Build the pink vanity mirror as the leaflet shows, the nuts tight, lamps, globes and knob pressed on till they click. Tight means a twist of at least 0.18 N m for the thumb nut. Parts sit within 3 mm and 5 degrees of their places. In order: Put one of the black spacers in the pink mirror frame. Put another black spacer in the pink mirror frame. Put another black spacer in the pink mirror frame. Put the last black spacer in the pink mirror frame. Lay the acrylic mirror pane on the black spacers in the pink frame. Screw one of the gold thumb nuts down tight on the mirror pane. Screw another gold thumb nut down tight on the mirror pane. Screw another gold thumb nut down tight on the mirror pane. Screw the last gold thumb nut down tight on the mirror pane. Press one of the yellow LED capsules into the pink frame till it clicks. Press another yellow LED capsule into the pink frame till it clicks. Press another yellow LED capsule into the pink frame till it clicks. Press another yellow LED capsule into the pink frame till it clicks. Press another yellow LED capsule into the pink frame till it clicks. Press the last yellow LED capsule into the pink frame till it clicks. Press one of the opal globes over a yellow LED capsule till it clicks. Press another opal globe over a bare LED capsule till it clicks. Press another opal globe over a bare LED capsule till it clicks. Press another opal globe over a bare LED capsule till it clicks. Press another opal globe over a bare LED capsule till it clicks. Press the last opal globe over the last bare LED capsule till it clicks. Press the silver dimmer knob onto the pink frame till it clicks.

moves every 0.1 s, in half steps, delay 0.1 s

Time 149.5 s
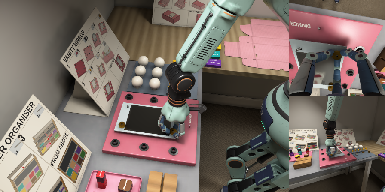C543 R526696413500600500439500421019t500483646i515510646m486509646e571560424

R502498501499612502500
R502498501499612502500
R500498500500608500500
R500498500500610500500
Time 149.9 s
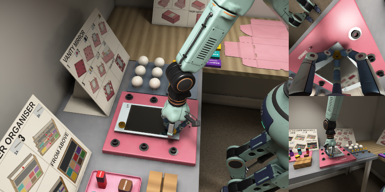C543 R526696413500600500400500492019t500483646i515510646m485509646e571560424

R500498500499612502500
R501498498499608502500
R501498498499610502500
R500498500499612502500t500516492i481486488m518485488
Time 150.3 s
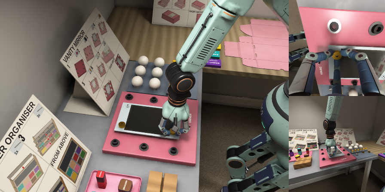C543 R526696413500600500426500568019t500483646i515510646m485509646e571560424

R500498500498610499500
R500498500498610499500
R500498500500608500500
R501500498502610501500
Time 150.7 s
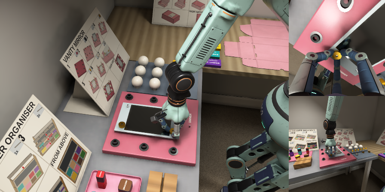C543 R526696413500600500501500600019t500483646i515509646m485509646e571560424

R501500498502610501500t500513494i485490491m514489491
R500500500499610502500t500504498i495496497m505496497
R498500499499596502500t500499500i501500500m499500500
R498500499500520500500t500497500i502502500m497501500
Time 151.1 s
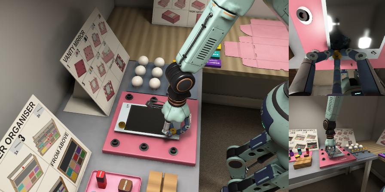C543 R526696413500600500574500567019t500482646i516509646m486509646e571560424

R500500500501434498500t500495500i504503500m495502500
R500500500500398500500
R500500500500390500500
R500500500500392500500m498501500
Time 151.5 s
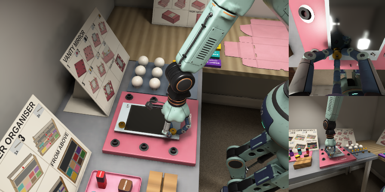C543 R526696413500600500554500584028t500478646i519512646m482511646e571560424

R500500500500390500500t500499500i501500500
R500500500502390501500
R500500500502390501500m499500500
R500500500501390498500
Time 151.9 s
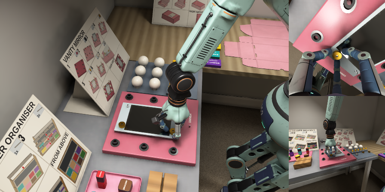C543 R526696413499600500475500597031t500476646i521512646m480512646e571560424

R499500502501390498500t500499500
R500500500500390500500
R500500500500390500500
R500500500501388498500
